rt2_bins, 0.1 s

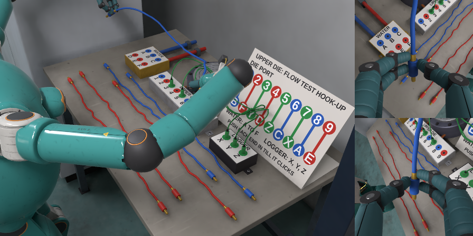R 531 -269 1148, 5 72 -70, 81 -44 -39, 8, tips 0 -13 144, 12 12 146, -12 14 146. L 546 387 1146, 28 -48 -83, -75 -65 12, 9, tips 0 12 143, 12 -13 145, -12 -14 145. Base. Camera -18 -1030 1830, 40 65 -64, 85 -53 0

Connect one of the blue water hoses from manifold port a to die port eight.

0 142 141 130 140 123 122 255 128 128 128 128 128 128 128 128 128 142 128 130 120 119 135 255 128 128 128 128 128 128 128 128 128 128 128 128
